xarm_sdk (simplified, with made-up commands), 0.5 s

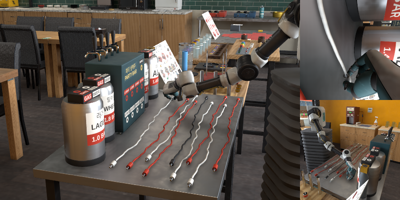R 481 -630 15, -28 -65 -70, 92 -40 0, 2, tips 15 35 124, 16 61 125, 6 44 70, -10 40 62, -21 39 56. Base. Camera 780 1360 630, -8 -95 -30, -100 9 0
arm.set_servo_cartesian([480.9, -630.2, 14.8, -179.9, 45.5, 66.7])
arm.set_gripper_position(16)
arm.move_thumb(15.0, 35.2, 123.7)
arm.move_index(16.1, 60.6, 125.1)
arm.move_middle(6.2, 43.5, 69.9)
arm.move_ring(-9.8, 39.7, 61.6)
arm.move_little(-20.7, 39.2, 55.6)
base.move(0.0, 0.0, 0.0)

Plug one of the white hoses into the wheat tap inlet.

arm.set_servo_cartesian([480.8, -631.6, 35.4, -179.9, 45.5, 66.6])
arm.set_gripper_position(4)
arm.move_thumb(15.0, 40.2, 121.7)
arm.move_index(16.2, 54.6, 123.1)
arm.move_middle(6.3, 43.6, 65.1)
arm.move_ring(-9.8, 40.1, 58.2)
arm.move_little(-20.9, 39.8, 52.3)
base.move(-0.1, -0.1, 0.0)
